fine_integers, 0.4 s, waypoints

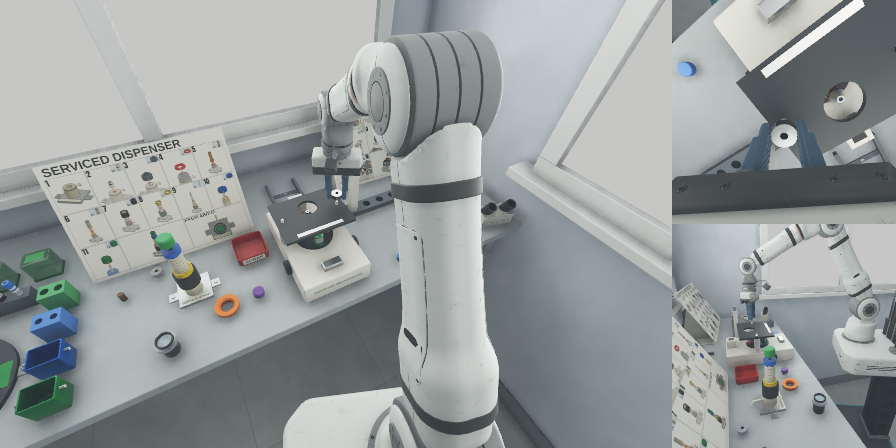R 597 72 1018, -1 0 -100, 16 99 0, 27. Base. Camera 5 141 1525, 69 -8 -72, -11 -99 0
59708,7172,101754,-2585,-31205,-45,2656,0,0,0

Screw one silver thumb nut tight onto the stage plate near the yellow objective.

59660,7164,100194,-2773,-31235,-80,81,-12,0,0
